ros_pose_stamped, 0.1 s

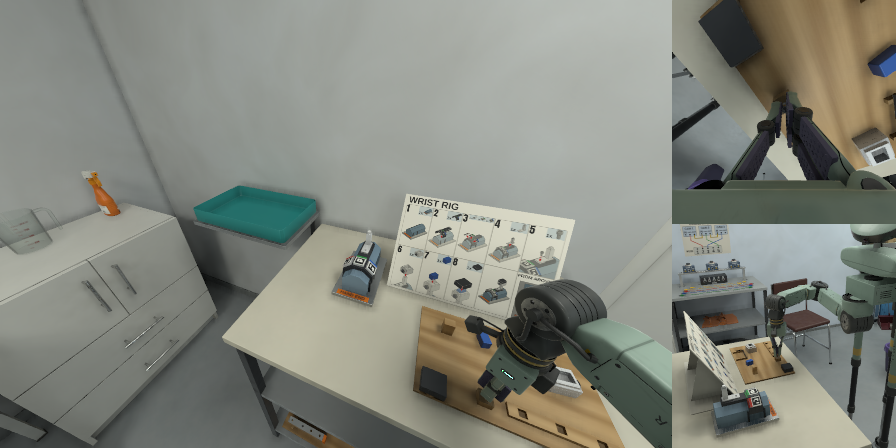R 534 -175 855, 0 0 -100, 86 -51 0, 5. Base. Camera 239 33 1360, 79 31 -53, 37 -93 0
pose: {position: {x: 0.5335, y: -0.1746, z: 0.8550}, orientation: {x: 0.869, y: 0.496, z: 0.000, w: 0.000}}
gripper: {position: 0.0045}
base: {forward: 0.0000, left: 0.0000, turn_left: 0.000}

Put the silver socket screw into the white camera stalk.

pose: {position: {x: 0.5431, y: -0.1630, z: 0.8805}, orientation: {x: 0.856, y: 0.516, z: 0.005, w: 0.010}}
gripper: {position: 0.0003}
